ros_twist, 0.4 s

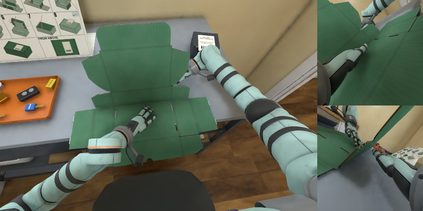R 511 -128 805, -31 36 -88, 1 93 37, 25, tips 46 87 63, 23 120 82, 3 129 85. L 351 3 803, 12 -25 -96, -88 43 -22, 18, tips 47 -87 62, 21 -114 88, 0 -122 92. Base. Head -8 50. Camera 159 -12 1302, 49 -9 -86, -14 -99 2

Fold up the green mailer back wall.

right_twist: {linear: {x: 0.000, y: -0.001, z: -0.002}, angular: {x: 0.01, y: -0.01, z: -0.02}}
right_gripper: {position: 0.025}
right_thumb: {thumb_x: 0.000, thumb_y: 0.000, thumb_z: 0.000}
right_index: {index_x: 0.000, index_y: 0.000, index_z: 0.000}
right_middle: {middle_x: 0.000, middle_y: 0.000, middle_z: 0.000}
left_twist: {linear: {x: 0.038, y: 0.021, z: 0.098}, angular: {x: 0.27, y: -0.05, z: -0.94}}
left_gripper: {position: 0.008}
left_thumb: {thumb_x: 0.000, thumb_y: 0.000, thumb_z: 0.000}
left_index: {index_x: 0.005, index_y: -0.020, index_z: -0.019}
left_middle: {middle_x: 0.002, middle_y: 0.007, middle_z: 0.001}
cmd_vel: {linear: {x: 0.000, y: 0.000}, angular: {z: 0.000}}
head: {pan: 0.00, tilt: 0.00}
